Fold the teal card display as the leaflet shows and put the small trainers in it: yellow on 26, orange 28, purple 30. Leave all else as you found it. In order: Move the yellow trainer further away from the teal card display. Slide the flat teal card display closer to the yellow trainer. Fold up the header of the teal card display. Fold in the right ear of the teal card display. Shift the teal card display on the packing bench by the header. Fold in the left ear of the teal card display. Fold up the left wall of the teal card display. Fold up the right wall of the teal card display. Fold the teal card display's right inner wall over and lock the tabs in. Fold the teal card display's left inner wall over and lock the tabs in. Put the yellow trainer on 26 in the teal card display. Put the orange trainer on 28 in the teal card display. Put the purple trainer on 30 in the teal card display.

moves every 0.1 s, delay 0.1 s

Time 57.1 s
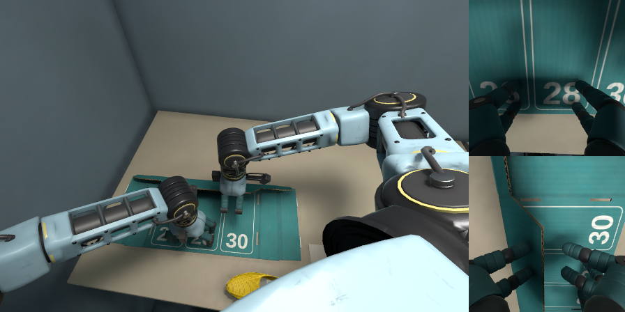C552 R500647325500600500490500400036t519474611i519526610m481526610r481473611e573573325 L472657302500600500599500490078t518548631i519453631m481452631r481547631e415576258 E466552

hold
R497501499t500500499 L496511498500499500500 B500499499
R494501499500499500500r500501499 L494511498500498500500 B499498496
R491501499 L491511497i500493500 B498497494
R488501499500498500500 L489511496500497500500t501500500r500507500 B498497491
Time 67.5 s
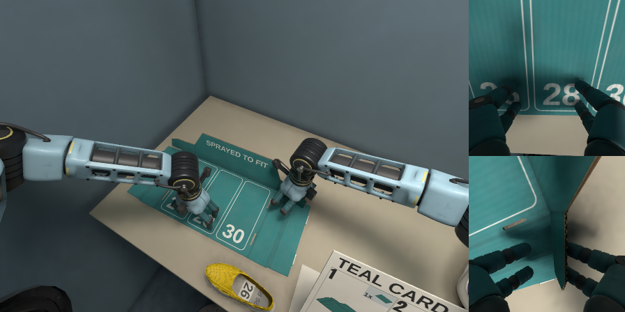C552 R541657326500600500579500561036t519474610i519526610m481526610r481474611e595577278 L473657319500600501589500454078t518547631i519452631m481452631r481552631e407568302 E509552

R478495490500524500500 Lt500502500r500497500
R476495492500524500500 Lr500496500
R473496495500524500500t500499501
R472496498500524500500 Lr500497500
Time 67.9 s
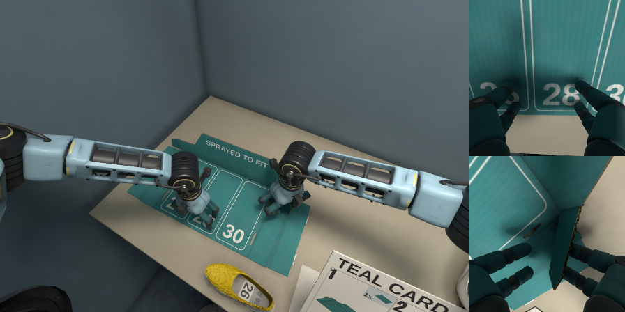C552 R534655323500600500593500536036t519474610i519527611m481526610r481474611e593578279 L473657318500600501589500454078t518547631i519452631m481452631r481550631e406568302 E509552

R470496500500524500500 Lr500497501
R470497504500524500500 Lt500503501r500497501
R469498509500524500500 Lr500497501
R470499514500524500500 Lt501503501
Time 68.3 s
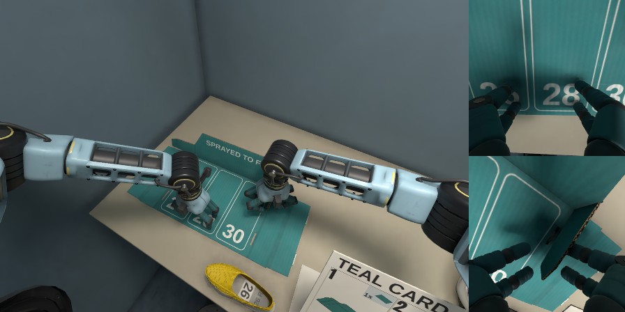C552 R524654323500600500600500507037t519473611i519527611m481526610r481474611e586581281 L473657318500600501589500454078t518547631i519452631m481452631r481549631e407568302 E509552

R471500519500524500500 Lr500496501
R474501523501524500500 Lt501504500i500498500
R478502527501524500500
R482503530501523500500 Lr500497500
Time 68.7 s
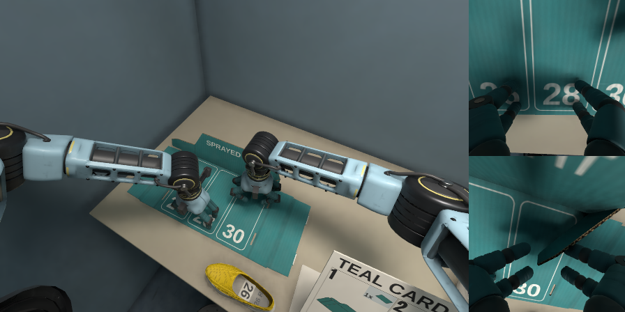C552 R514654330500600499598499478037t519473611i519527611m481526610r481474611e575582285 L473657318500600500589500454078t519547632i519452631m481452631r481549631e407568302 E509552

R487504532501521500500
R491504527501517500500
R496502515 Lm500500501r500497500
R499500505 Lt501504499
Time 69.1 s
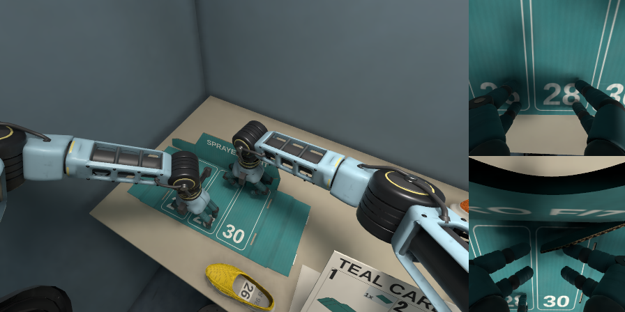C552 R510655339500600499589499455037t519473611i519526611m481526610r481474611e563582287 L473657318500600500589500454078t519547631i519452631m481453631r481548631e407568302 E509552

R501500500
Li500497500
Lt500503500
Li500498500
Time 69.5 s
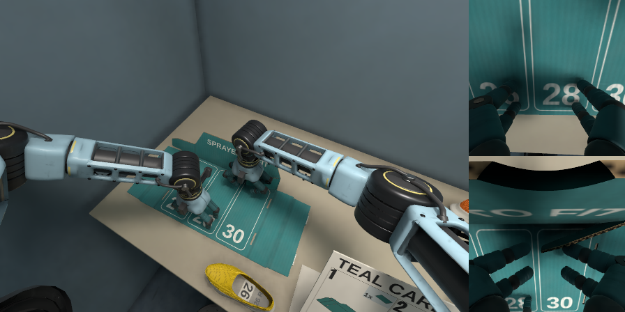C552 R510655340500600500589500454037t519473611i519526610m481526610r481474611e562582287 L473657318499600500589500454082t519550631i519451631m481452631r481547631e407568302 E509552

Lr500499501
Lt499501500
hold
R500501501 Lt499500500r500500501
hold
R500501501 Lt500499501
Li500499500
Lt500498501
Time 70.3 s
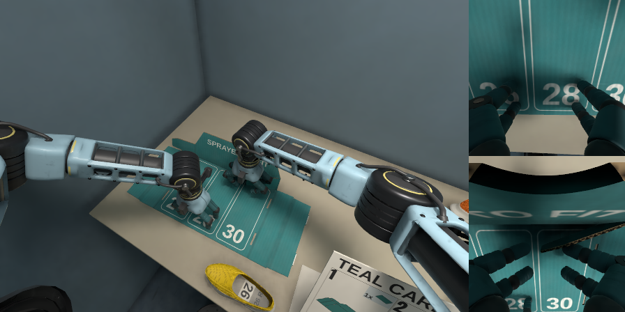C552 R510655340500600500589500454037t519473611i519526610m481526610r481474611e562582287 L473657318500600500589500454082t519550631i519451631m481452631r481547631e407568302 E509552

Lm500501500r500501501
R501500499i500501501 Lt500497500
R507498487
R516496473 Lt500496500r500502501
R526493467 L499506499
